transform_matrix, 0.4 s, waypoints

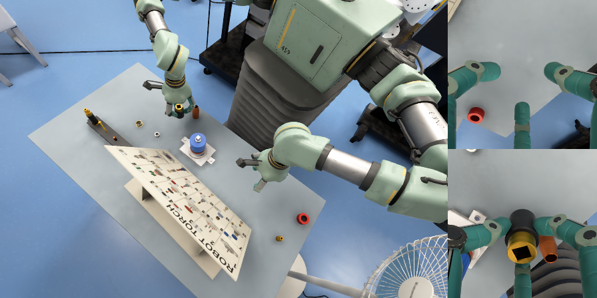R 436 -176 95, 0 0 -100, -96 -29 0, 27, tips 0 -21 146, 18 11 145, -19 11 146. L 393 201 129, -1 0 -100, -19 -98 0, 50, tips 0 33 147, 29 -17 146, -28 -17 147. Base. Camera 669 220 744, -36 -24 -90, -74 66 12
right matrix: 0.290 -0.957 -0.001 0.436 -0.957 -0.290 -0.005 -0.176 0.004 0.002 -1.000 0.095; gripper: 0.027; thumb: 0.000 -0.021 0.146; index: 0.018 0.011 0.145; middle: -0.019 0.011 0.146
left matrix: 0.983 -0.185 -0.006 0.393 -0.186 -0.983 -0.002 0.201 -0.006 0.003 -1.000 0.129; gripper: 0.050; thumb: 0.000 0.033 0.147; index: 0.029 -0.017 0.146; middle: -0.028 -0.017 0.147
base: 0.000 0.000 0.000

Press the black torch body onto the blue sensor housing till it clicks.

right matrix: 0.289 -0.957 -0.001 0.436 -0.957 -0.289 -0.001 -0.180 0.000 0.001 -1.000 0.094; gripper: 0.012; thumb: 0.000 0.001 0.134; index: -0.007 -0.004 0.128; middle: 0.009 -0.006 0.127
left matrix: 0.983 -0.186 -0.005 0.392 -0.186 -0.983 0.003 0.197 -0.006 -0.002 -1.000 0.130; gripper: 0.051; thumb: 0.000 0.034 0.147; index: 0.029 -0.016 0.147; middle: -0.029 -0.017 0.147
base: 0.008 -0.092 0.202
